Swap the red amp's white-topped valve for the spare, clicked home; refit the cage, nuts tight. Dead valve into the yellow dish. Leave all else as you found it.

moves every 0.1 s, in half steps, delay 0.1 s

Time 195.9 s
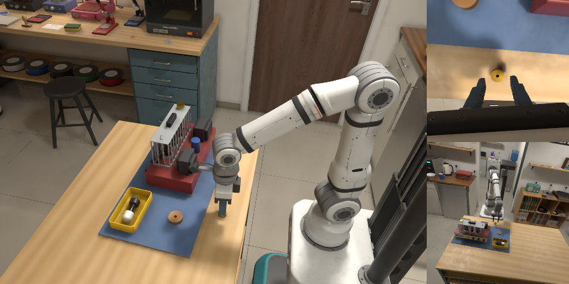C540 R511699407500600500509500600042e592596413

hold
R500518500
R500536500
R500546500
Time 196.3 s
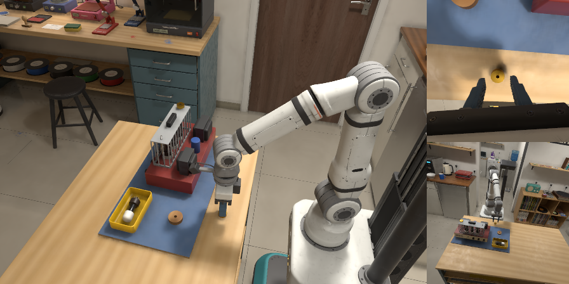C540 R511702407500600500510500600042e590596413

R500538500
R500522500
R500510500
hold
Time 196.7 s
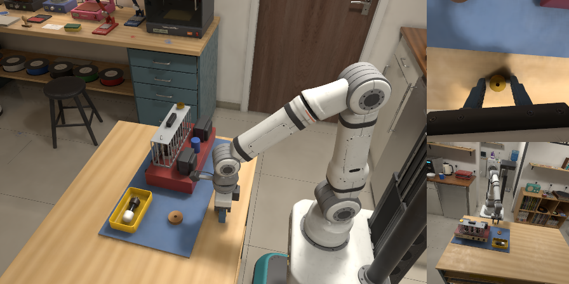C540 R511708407500600500510500600042e587596413

R500500500500498500472
hold
hold
hold
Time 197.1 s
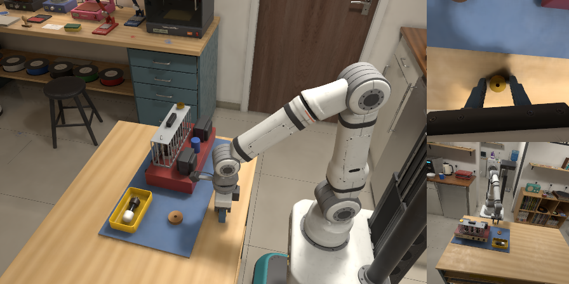C540 R511708407500600500509500600035e587596413

hold
hold
hold
hold
R500466500500492500500
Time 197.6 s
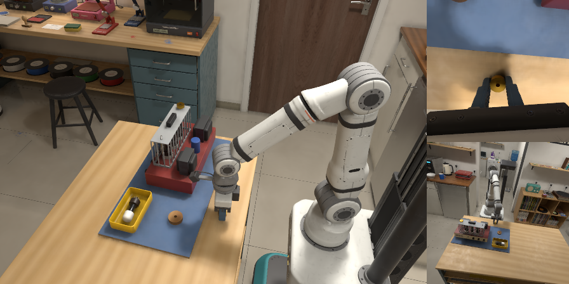C540 R511708407500600500509500600025e587596413

R500430500500482500500
R498400503500472500500
R492396507500466500500
R476402519501462498500
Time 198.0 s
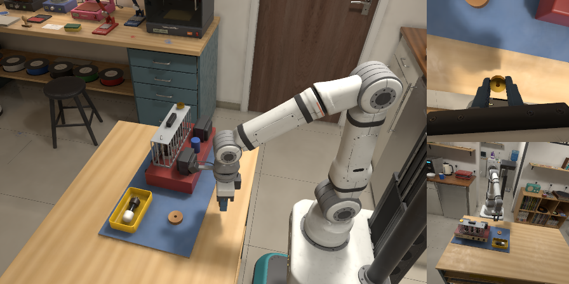C540 R510694407500600500495500600025e593596413

R462412532501462498500
R443428547501462498500
R432440559500464500500
R424448563500464500500
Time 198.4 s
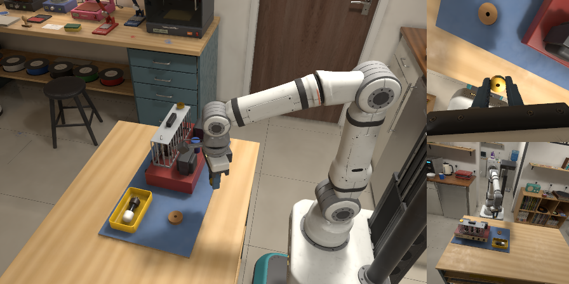C540 R502677414500600500469500595025e593596414

R423450565500464500500
R423450565502464501500
R425450564502464501500
R424450563502464501500
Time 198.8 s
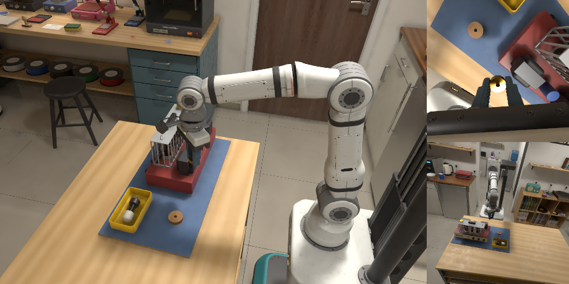C540 R486667427500600500446500584025e579598416

R424450563500466500500
R423450565500466500500
R427452563500466500500
R435458554502470501500
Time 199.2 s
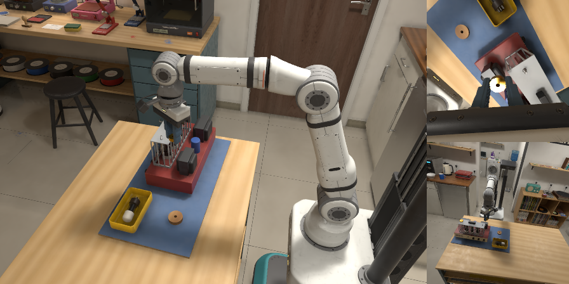C540 R469655441500600499426501567025e559604422

R449466542502476501500
R471480523500486500500
hold
hold
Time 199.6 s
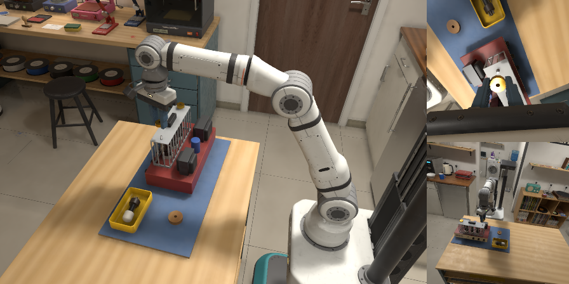C540 R462651446500600500418501558025e551609425

hold
R500500500
R500512500
R502536501
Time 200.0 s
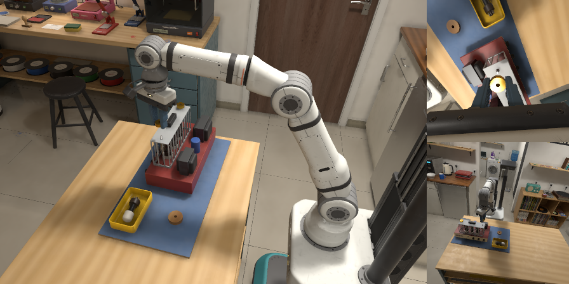C540 R462651446500600500418500558025e550609425

R503550500
R503548500
R501536498
R500528500
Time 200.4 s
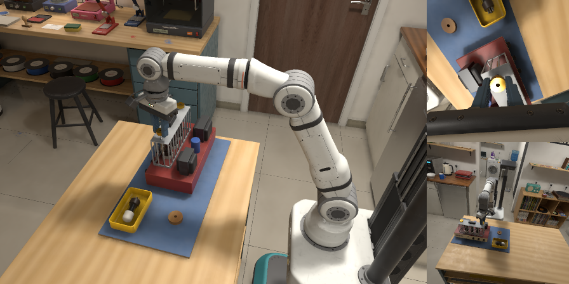C540 R462660446501600500419501558025e552608425

R500518500
R500508500
hold
hold
R500504500502544501500
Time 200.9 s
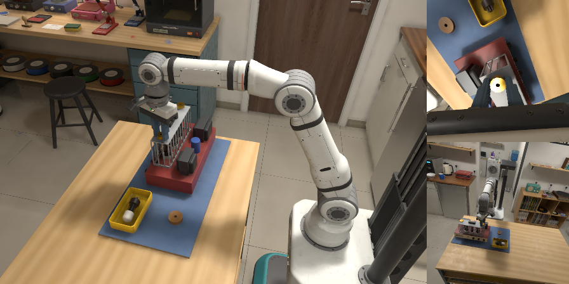C540 R462663446500600500419500558025e552608425

R500502500502590501500
R500502500500618500500
R500502500500620500500
R500502500500620500500
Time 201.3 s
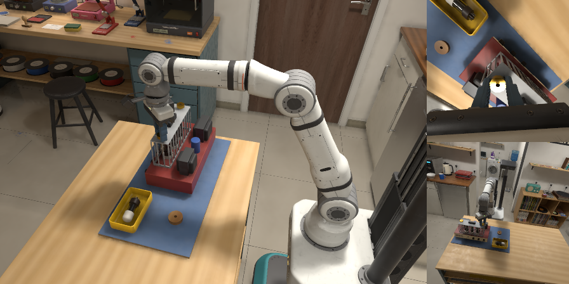C540 R462663446500600500455500589025e552608425

R500502500500620500500
R500502500500620500500
R500502500502620501500
R500502500502620501500
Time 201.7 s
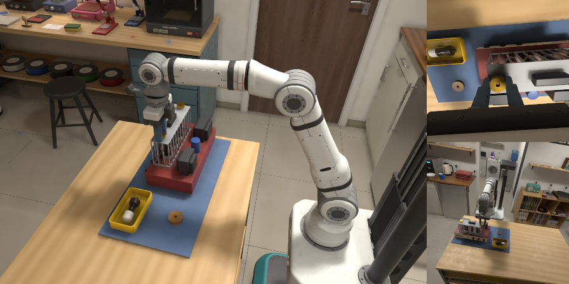C540 R462663446500600500534500594025e552608425

R500502500500620500500
R500502500500620500500
R500502500500620500500
R500502500500622500500
